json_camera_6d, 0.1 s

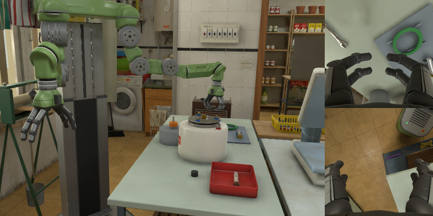R -373 84 983, -2 98 21, 49 -17 86, 126, tips 19 -86 139, 18 86 140, -18 86 139, -18 -86 139. L 314 14 1804, -8 98 17, 72 18 -67, 30, tips 18 23 131, 18 -23 131, -18 -23 131, -18 23 130. Base. Camera 503, 1 -98 -21
{"right": {"position": [-0.373, 0.084, 0.983], "rotation": [-0.873, -0.117, 0.473, 0.487, -0.172, 0.856], "gripper": 0.126, "thumb": [0.019, -0.086, 0.139], "index": [0.018, 0.086, 0.140], "middle": [-0.018, 0.086, 0.139], "ring": [-0.018, -0.086, 0.139]}, "left": {"position": [0.314, 0.014, 1.804], "rotation": [0.693, -0.073, 0.717, 0.717, 0.175, -0.675], "gripper": 0.030, "thumb": [0.018, 0.023, 0.131], "index": [0.018, -0.023, 0.131], "middle": [-0.018, -0.023, 0.131], "ring": [-0.018, 0.023, 0.130]}, "base": [0.000, 0.000, 0.000]}

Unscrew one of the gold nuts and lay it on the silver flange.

{"right": {"position": [-0.372, 0.084, 0.983], "rotation": [-0.873, -0.117, 0.473, 0.487, -0.174, 0.856], "gripper": 0.126, "thumb": [0.019, -0.086, 0.139], "index": [0.018, 0.086, 0.139], "middle": [-0.018, 0.086, 0.139], "ring": [-0.018, -0.086, 0.139]}, "left": {"position": [0.316, 0.012, 1.738], "rotation": [0.794, -0.021, 0.607, 0.599, 0.199, -0.776], "gripper": 0.030, "thumb": [0.018, 0.023, 0.130], "index": [0.018, -0.023, 0.131], "middle": [-0.018, -0.023, 0.131], "ring": [-0.018, 0.023, 0.131]}, "base": [0.000, 0.000, 0.000]}
